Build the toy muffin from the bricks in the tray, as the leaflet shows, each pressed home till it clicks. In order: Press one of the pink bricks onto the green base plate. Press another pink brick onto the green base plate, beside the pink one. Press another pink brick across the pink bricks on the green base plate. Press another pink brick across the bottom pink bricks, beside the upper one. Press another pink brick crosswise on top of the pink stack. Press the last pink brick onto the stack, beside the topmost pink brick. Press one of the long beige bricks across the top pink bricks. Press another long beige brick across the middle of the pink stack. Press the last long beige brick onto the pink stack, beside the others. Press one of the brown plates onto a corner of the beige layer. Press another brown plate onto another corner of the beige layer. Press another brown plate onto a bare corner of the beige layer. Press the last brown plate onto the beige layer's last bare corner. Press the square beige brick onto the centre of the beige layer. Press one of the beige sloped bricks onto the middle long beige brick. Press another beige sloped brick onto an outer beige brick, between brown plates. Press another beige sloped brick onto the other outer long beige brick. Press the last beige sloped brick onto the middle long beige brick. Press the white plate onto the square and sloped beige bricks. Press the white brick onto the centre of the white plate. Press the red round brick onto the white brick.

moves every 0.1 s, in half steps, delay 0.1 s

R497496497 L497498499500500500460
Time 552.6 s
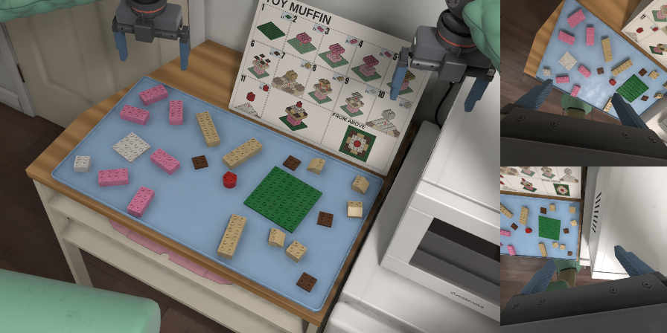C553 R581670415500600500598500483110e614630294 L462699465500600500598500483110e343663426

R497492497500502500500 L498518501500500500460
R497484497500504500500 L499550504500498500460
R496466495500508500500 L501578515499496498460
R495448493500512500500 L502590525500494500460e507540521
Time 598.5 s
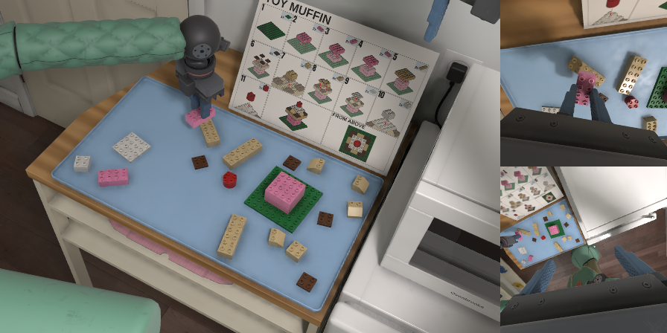C553 R578627394500600500578500438110e601618278 L488748473500600501568501427024e366686441

L588496412499488498500e578492511
L588496412500488500500e584490509
L590498411500486500500e592494508
L588498412499486498500e589494505
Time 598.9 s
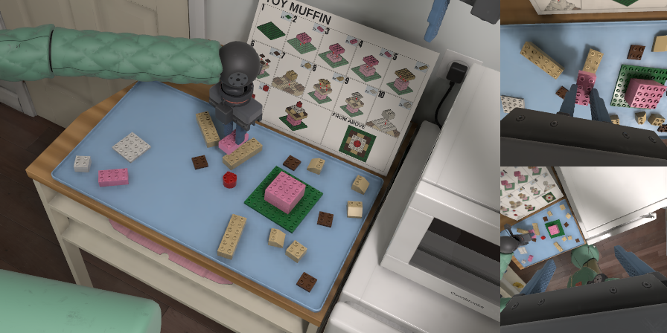C553 R578627394500600500578500438110e601618278 L505748457500600501574501433024e378683443

L580496419499488498500e584496502
L568496429499490498500e574496499
L556496442499492498500
L542498456500494500500
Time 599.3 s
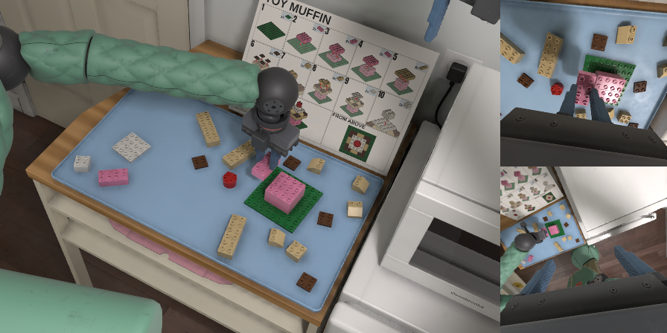C553 R578627394500600500578500438110e601618279 L522748441500600500580500440024e394680443

L528500471500496500500
L517502481
L506500492499498498500
hold
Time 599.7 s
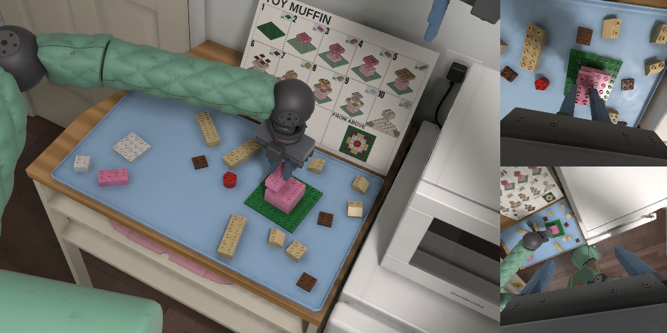C553 R578627394500600500578500438110e601618279 L528749436500600500581500442024e402680442

hold
hold
hold
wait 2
L499502496500502500500
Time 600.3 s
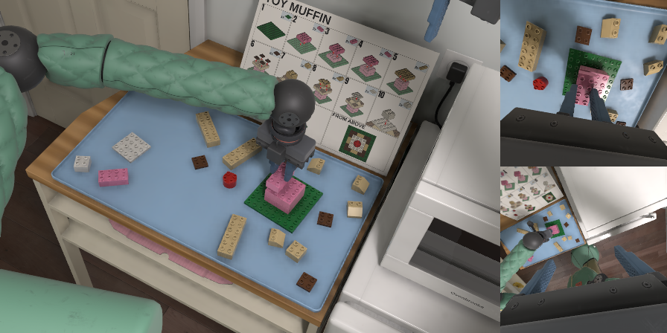C553 R578627394500600500578500438110e601618279 L528749435501600500582500442024e402680442

L499508496501502502500
L499508496501502502500
L499506498
L497510499
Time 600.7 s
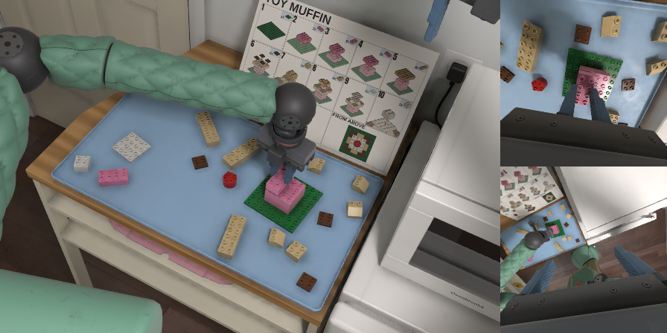C553 R578627394500600500578500438110e601618279 L528751435500600500581500441024e403681443

L497516499
L497526499
L497532499e510520505
L497530499e510516503
